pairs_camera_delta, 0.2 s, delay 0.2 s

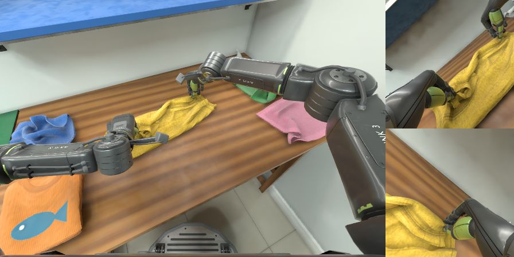R 1 -144 693, -3 57 82, -42 -75 51, 0, tips 17 39 125, 22 53 126, 7 51 125, -13 47 122, -28 49 109. L -195 18 552, -10 32 94, 28 92 -29, 0, tips 15 -50 124, 23 -53 126, 3 -47 126, -12 -47 122, -28 -49 109. Base. Head 0 52. Camera 487, 0 -62 -78

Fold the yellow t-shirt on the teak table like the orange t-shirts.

R: position x=+14 y=+1 z=-2 rotation rx=-0.3 ry=-1.0 rz=+0.8 thumb thumb_x=+4 thumb_y=+44 thumb_z=-26 index index_x=-4 index_y=-28 index_z=-14 middle middle_x=-2 middle_y=-12 middle_z=-7 ring ring_x=+0 ring_y=+0 ring_z=+0 little little_x=+0 little_y=+0 little_z=+0 | L: position x=+0 y=+1 z=+0 thumb thumb_x=+5 thumb_y=-37 thumb_z=-23 index index_x=-5 index_y=+26 index_z=-14 middle middle_x=+2 middle_y=+13 middle_z=-8 ring ring_x=+0 ring_y=+0 ring_z=+0 little little_x=+0 little_y=+0 little_z=+0 | base forward=+0 left=+0 turn_left=+0.0 | head pan=+0.1 tilt=+0.0
